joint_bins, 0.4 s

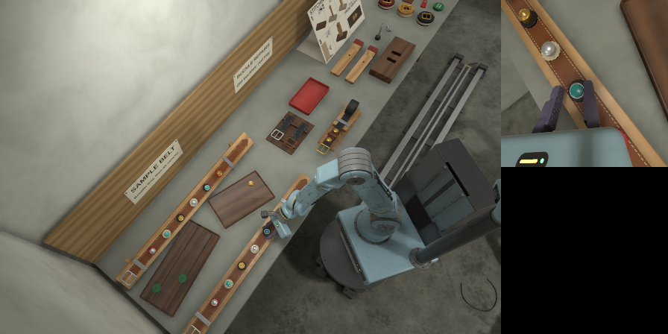R joints 27 24 7 137 131 35 5, 521 -101 42, 73 11 -67, 15 -99 0, 32. Torso joints 447. Base. Camera 639 283 1419, -9 -44 -89, -96 29 -5

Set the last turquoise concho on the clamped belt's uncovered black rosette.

130 122 131 127 124 121 138 115 128 128 128 128
